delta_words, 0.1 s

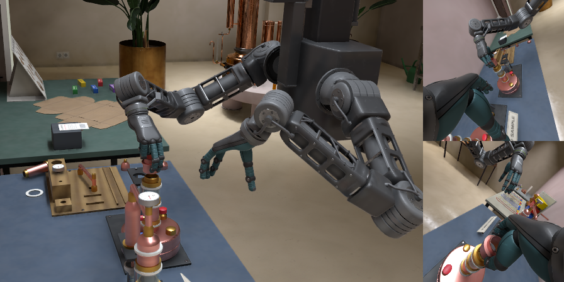R -138 580 1361, 1 100 -1, 49 -2 -87, 40, tips 16 20 124, 24 75 126, 6 74 125, -10 43 56. L 71 518 1149, 0 100 0, 82 0 -58, 96, tips 15 12 123, 21 -106 124, 4 -106 125, -13 -107 122. Base. Camera 851, 2 35 94, 100 -5 0

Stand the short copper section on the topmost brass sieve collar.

R down 12 close 15t501516497i499492498m500492498r500500500 L right 0
